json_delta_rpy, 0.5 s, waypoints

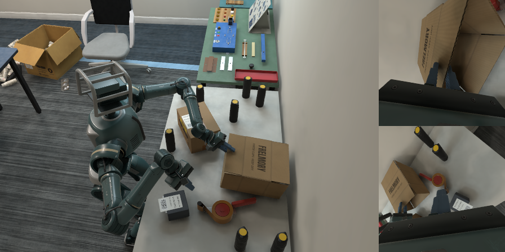R 422 -349 383, 45 -2 -89, -59 -76 -28, 0. L 613 -20 211, 82 -21 -53, -53 8 -85, 18. Base. Camera 489 -1031 1496, -6 68 -73, 100 5 -4

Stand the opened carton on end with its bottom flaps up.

{"right": {"position": {"x": 0.0, "y": 0.1, "z": 0.1}, "rotation": {"roll": 0.1, "pitch": -0.5, "yaw": 0.3}}, "left": {"position": {"x": 1.0, "y": -0.1, "z": 6.7}, "rotation": {"roll": -0.1, "pitch": 0.3, "yaw": -0.1}, "grip": 0.00}, "base": {"forward": 0.1, "left": 0.3, "turn_left": 0.0}}
